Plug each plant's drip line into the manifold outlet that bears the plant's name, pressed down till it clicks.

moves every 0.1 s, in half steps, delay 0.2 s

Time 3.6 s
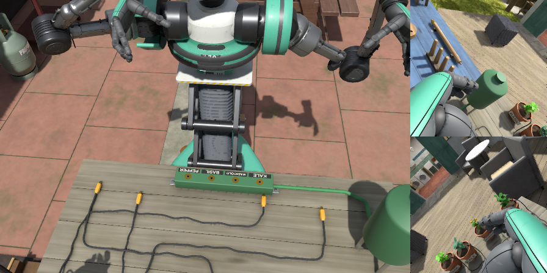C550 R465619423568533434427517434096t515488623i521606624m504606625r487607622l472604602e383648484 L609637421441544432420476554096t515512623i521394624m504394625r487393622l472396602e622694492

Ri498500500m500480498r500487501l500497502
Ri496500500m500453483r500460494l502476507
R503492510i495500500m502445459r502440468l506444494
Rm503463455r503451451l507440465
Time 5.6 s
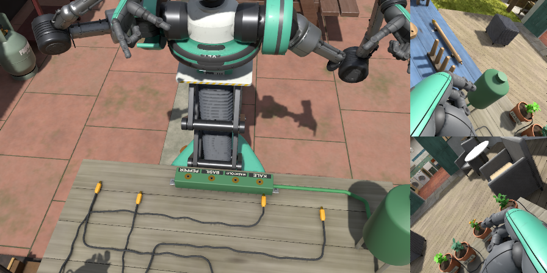C550 R464621422567533433427517434070t515489623i515604624m506543575r490540567l479539560e383648485 L609638421441545432419476554070t515511623i515396624m506456575r490460567l479461561e621695492

R513500459514504448500t500511498i500489496 L498528497504522486500t500489498i500511494e512484521
R509504467519506441500t500509493i500490488 L495532497505524483500t500491493i500511487
R502504486521508440500t500511486i500488485 L493532495503524482500t500489486i501511486
R497504500521510440500t501510485i501489488 L495532497503524482500t500490485i501510490
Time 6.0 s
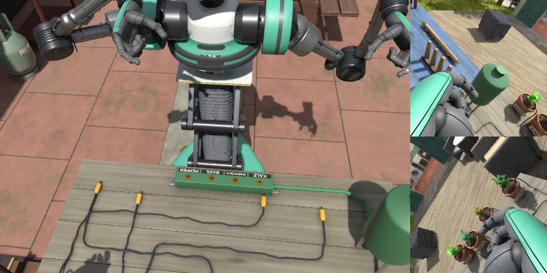C550 R466621414573518434434544439046t515504623i515587622m506543575r490540567l479539560e384652481 L608644420438552441425482563046t515496623i515414620m506456575r490460566l479461560e621697495

R494504505524510440500t501510489i502490494 L493532498502524483500t501490489i501509495
R489506506525510442500t501508496i500502500 L492532499502526483500t501490495i500502499
R488508504526512443500t500512496i501492496m500500498r500500498l500500499 L492534499500526484500t500495499i500502500
R485512504526514443500t500502499i500497499m500500499r500500499l499500500 L493534498500526484500t500493498i502511496m500501498r500500498l500500498
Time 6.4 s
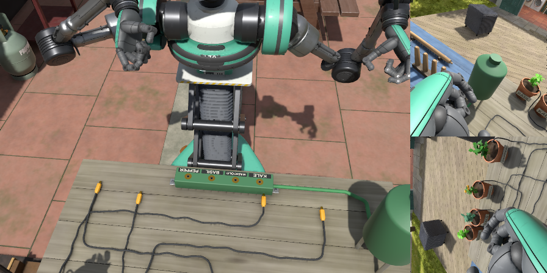C550 R465623412571498429456578455025t517518607i517573608m506543575r490540567l479539560e383657482 L606653418437562454435490575025t516482607i517428608m506456575r490460566l479461560e619701497

R481514502526514443500t500501500i500497500l500500501 L493532498500526484500t500501500i500503500m500500499r500499500l500500499
R478518502528514445500m500500501r500500501l500500501 L490532497499526486500t501499500
R477520503530516445500t500503499i500496499l501500500 L489532499496528485500m500500501r500500501l500500501
R476522502530516445500t501514495i503485494m500500498r500501498l500500498 L490532500496528485500
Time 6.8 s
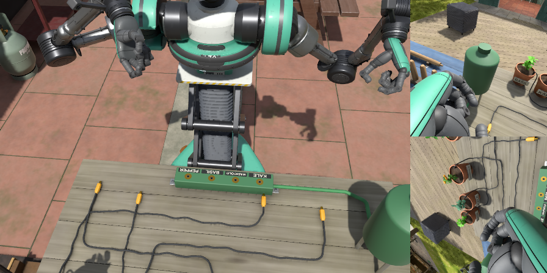C550 R461627410559486420489596476019t517523606i517570607m506543573r490540566l479539560e381662486 L605661417438571466449497586017t516477606i517433607m506456574r490460566l479461559e617704499

R472524500530518445500t500499500i500501500m500500501r499500500l500500499 L490532500497526487500
R466528499532518447500i499506502m500500501 L489532499496526488500
R463530499530520448500r500500501l500500501e510542487 L487532500494528487500
R462536500531522449500t500498501e512544483 L487532500493528488500
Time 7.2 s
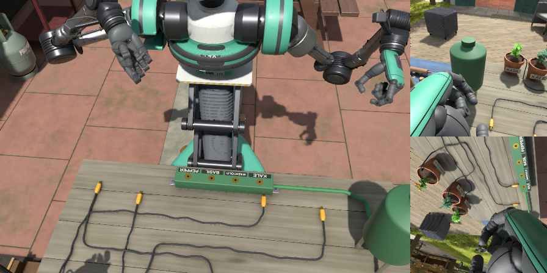C550 R456633408542487410526597498011t517528605i518565606m506543574r490540565l479539559e379666494 L602670416441577477467503594018t517476606i517430608m506457574r490460566l479461560e614707501

R459542500533522448500e513548482 L487532500493528488500
R453536505530522448500e517556476 L487532500493528488500
R448526508527524448500e519564469 L486532498491528489500
R443518512526526449500e519564469 L486532498490526490500
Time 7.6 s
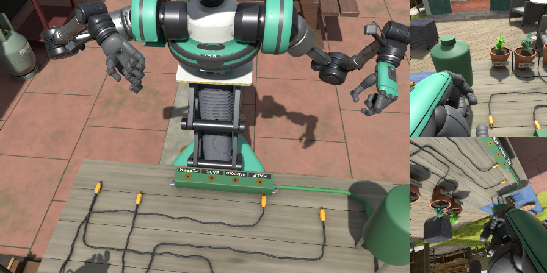C550 R449642406524498403560579514018t517524606i517570607m506543574r490540566l478539560e377669502 L600678416446583485487510599018t517476606i517430608m506457574r490460566l479461560e612709504

R440504517521526450500e517552479 L484530500488526489500
R439504523518528449500e510534497 L483530501488528489500
R440498527515528452500e502510512 L483530501488528492500
R444488529514528453500e494484518 L483530501488526492500
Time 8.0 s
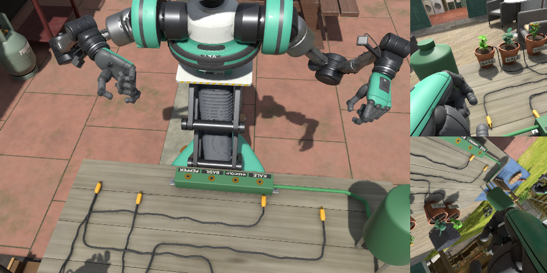C550 R442654405511520403585549520017t517524606i517570607m506543574r490540566l478539560e378679507 L597685414451587489507517598018t517476606i517430608m506457574r490460566l479461560e610711505

R451486529515528455500e488466520 L483530498487526490500
R454492529516528456500e488466514 L482530499485526491500
R457496529518526458500e489470506 L480530498485526494500
R460498530519526457500e488470502 L479528499485526494500
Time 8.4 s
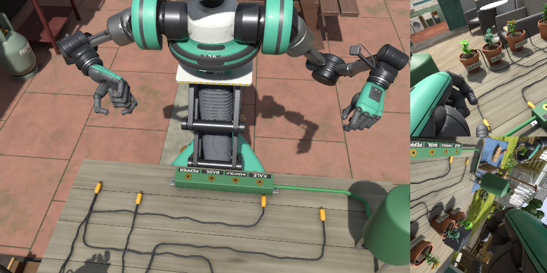C550 R435669406503545411599514511017t517524606i517570607m506543574r490540566l478539560e380686515 L593692413457590490528523593018t517476606i517430608m506457574r490460566l479461560e608713507

R462506530520528458500e489472499 L480528501484526492500
R464512532523528458500e488474497 L479528499482526494500
R465520533527528460500e487476493 L479528499482526494500
R465528533530530461500e486478488 L476528499482526494500
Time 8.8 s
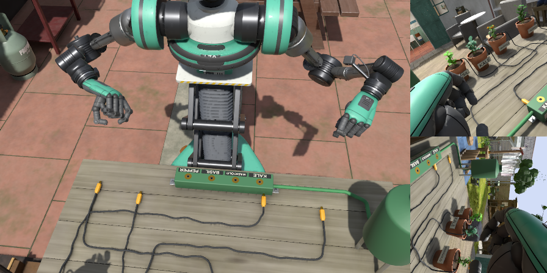C550 R430684411505568427598482490017t517524606i517570607m506543574r490540566l478539560e384694524 L589699412461591488546530583018t517476606i517430608m506457574r490460566l479461560e606715508

R467534536530530461500e487482490 L476526499481524495500
R470540539531530462500 L476526499481524495500
R475544543533530461500 L476526499481524495500
R481542541531528465500 L479524499482520497500
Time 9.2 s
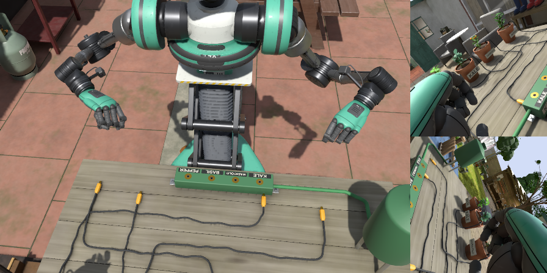C550 R425698418514584448584462461017t517524606i517570607m506543574r490540566l478539560e390700534 L585705411464592483562537569018t517476606i517430608m506457574r490460566l479461560e603717509

R486536537528522470500 L480518501486516498500
R490526529519514479500 L486512501489512499500
R496514521512510486500 L491508502491508502500
R500506513505504491500 L495504504494506502500
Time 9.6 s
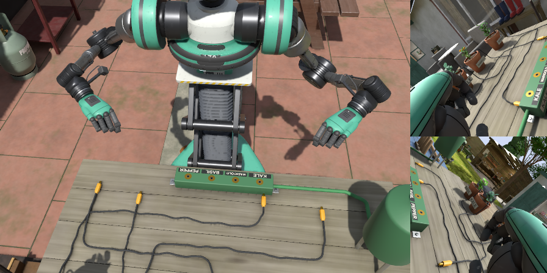C550 R422709427526590466564457436017t517524606i517570607m506543574r490540566l478539560e396703544 L580710409466591477572541555018t517476606i517430608m506457574r490460566l479461560e601719509

hold
hold
hold
hold
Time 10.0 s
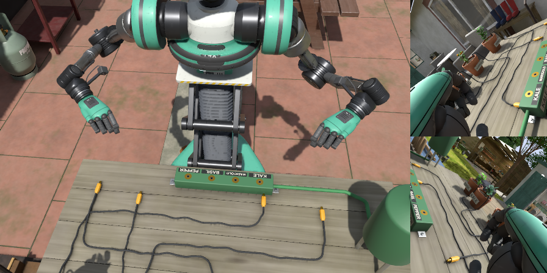C550 R421711428528591469560458432017t517524606i517570607m506543574r490540566l478539560e397703546 L579710409466591475574542552018t517476606i517430608m506457574r490460566l479461560e601719509

R505494506
R506494508 L499502508
hold
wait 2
R504502492497494500500
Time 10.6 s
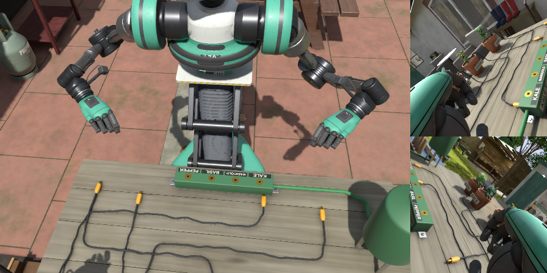C550 R421710428528591469560458432017t517524606i517570607m506543574r490540566l478539560e397703546 L579710409466591475574542552018t517476606i517430608m506457574r490460566l479461560e600719510

R507506477498488504500
R506514459499482511500
R502536458507478515500e421440363
R494558467512480516500e446464359
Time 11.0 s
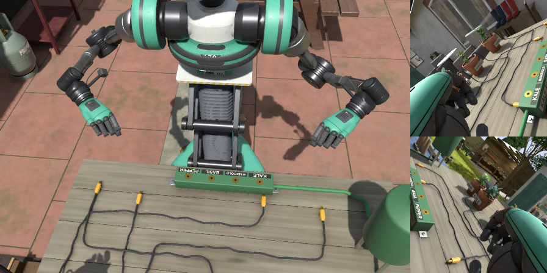C550 R423712425528591471564460434017t517524606i517570607m506543574r490540566l478539560e394701542 L579710409466591475574542552018t517476606i517430608m506457574r490460566l479461560e600719510

R500576477517478515500e474492359
R513580474517474515500e494506349 L499500506
R523550456508470517500e519516334
R535550457505466516500e549540333
